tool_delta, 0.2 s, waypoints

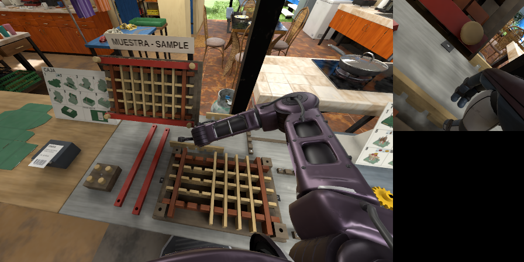R 20 535 380, 0 100 0, 14 0 99, 25, tips 12 20 105, 20 58 105, 5 58 105, -9 33 56, -18 33 49. Base. Camera 603, 0 76 64, 100 0 0

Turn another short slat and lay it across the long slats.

R500500515500500500499t500500500i500500500m500500500r500500500l500500500 B500500500
